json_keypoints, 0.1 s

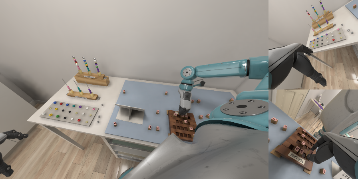R 207 -431 82, 0 0 -100, -63 78 0, 6, tips 15 31 124, 16 59 125, 6 45 63. L 427 256 160, 0 0 -100, -98 20 0, 96, tips 15 12 123, 21 -106 124, 4 -106 125. Base. Head -35 45. Camera 126 -47 552, 58 -41 -71, -57 -82 0
{"right": {"points": [207.2, -431.0, 202.4, 214.8, -441.4, 82.4, 198.5, -421.3, 82.4], "thumb": [15.4, 31.1, 124.0], "index": [15.7, 58.8, 125.3], "middle": [6.5, 45.0, 62.7]}, "left": {"points": [427.8, 255.7, 280.4, 370.7, 267.8, 160.6, 484.3, 244.5, 160.3], "thumb": [15.1, 12.0, 123.1], "index": [21.2, -105.7, 124.2], "middle": [4.1, -106.2, 125.3]}, "base": [0.0, 0.0, 0.000], "head": [-0.611, 0.785]}

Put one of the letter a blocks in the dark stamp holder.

{"right": {"points": [205.9, -431.0, 198.4, 211.6, -439.4, 78.4, 198.9, -423.9, 78.4], "thumb": [16.4, 46.3, 119.4], "index": [17.7, 45.1, 120.5], "middle": [6.4, 45.0, 62.5]}, "left": {"points": [427.8, 255.6, 280.5, 370.7, 267.7, 160.7, 484.3, 244.4, 160.3]}, "head": [-0.609, 0.785]}
